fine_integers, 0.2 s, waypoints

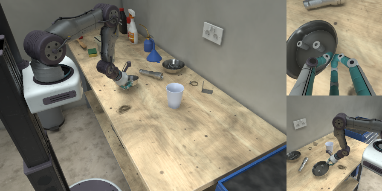R 420 174 70, 59 28 -75, -3 -93 -37, 0, tips 0 -10 124, 2 1 121, -5 3 121. Camera 63 -764 711, 34 74 -58, 90 -44 -3
41973,17368,7037,-26442,2130,-8586,0,0,-991,12354,216,125,12093,-484,279,12064

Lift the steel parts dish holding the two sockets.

41881,17638,7437,-26412,2194,-8585,3300,0,1684,10452,-2339,-1363,9321,2191,-1206,9487
